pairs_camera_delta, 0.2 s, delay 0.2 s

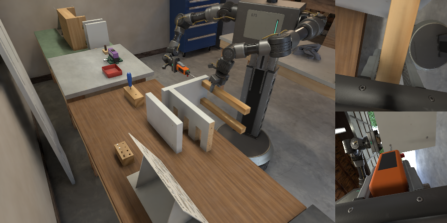R 110 -304 1726, 52 51 -69, -2 81 58, 42. L 290 -139 1492, -16 61 77, 85 -31 42, 38. Base. Camera 937, -1 -81 -59

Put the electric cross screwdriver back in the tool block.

R: position x=+4 y=-2 z=-7 rotation rx=-4.5 ry=-10.1 rz=+2.8 grip=-10 | L: position x=-2 y=+0 z=+1 rotation rx=+0.0 ry=-0.3 rz=+0.0 grip=+15 | base forward=+0 left=+0 turn_left=+0.0
